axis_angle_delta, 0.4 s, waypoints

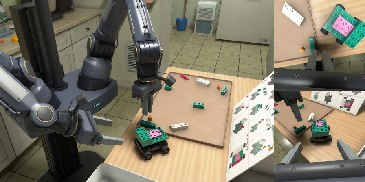R 474 -96 118, 33 80 -50, 92 -38 0, 87. L 458 80 101, 0 0 -100, 9 -100 0, 13. Base. Camera 936 -464 609, -60 62 -51, 72 69 -1

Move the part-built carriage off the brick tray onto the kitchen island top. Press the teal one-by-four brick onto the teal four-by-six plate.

right position: 1.6 3.9 -2.8; rotation: -0.66 -0.67 -0.34 0.1
left position: -1.5 2.2 -4.5; rotation: 0.00 0.00 1.00 10.9
base: 0.0 0.0 0.0
